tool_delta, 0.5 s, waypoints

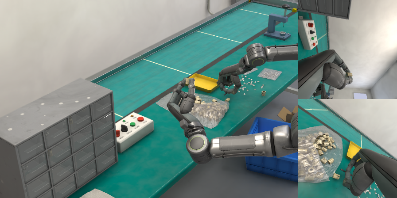R 327 1027 1824, -1 100 0, -72 0 70, 0, tips 21 47 128, 22 65 129, 8 53 77, -12 49 69, -26 49 63. L 111 732 1380, 32 -64 69, 74 -28 -61, 1, tips 17 -42 148, 19 -68 149, 8 -54 75, -12 -51 67, -26 -49 61. Camera 1050, -1 50 87, 100 3 0

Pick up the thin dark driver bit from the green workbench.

R500500496500500500500t500505498i501495497m500500501r499501499l500500500 L500500500500500500499t503482494i503518493m500501501r500501500l501500500
